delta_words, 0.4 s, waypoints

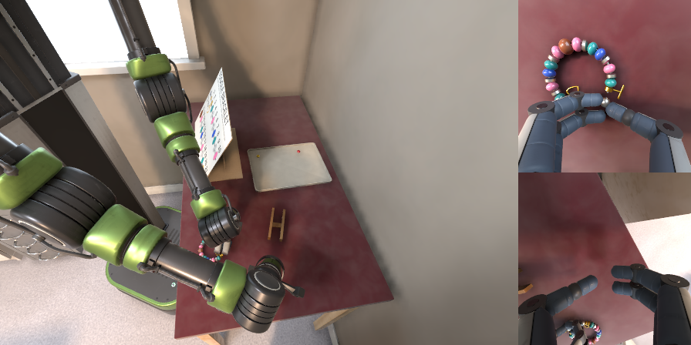R 33 679 164, 0 100 1, -33 1 -94, 17, tips 0 -17 130, 12 17 131, -12 16 131. L -86 730 318, -10 99 -2, 21 5 98, 1, tips 0 10 130, 12 -11 131, -12 -5 129. Base. Camera 732, 2 77 64, 100 -2 0

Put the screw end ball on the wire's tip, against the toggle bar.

R right 0 close 1t500500500i500499500m500500500 L left 5 up 1 away 1 tipaway 0 close 1t500498500i500506497m500500500 B500500500
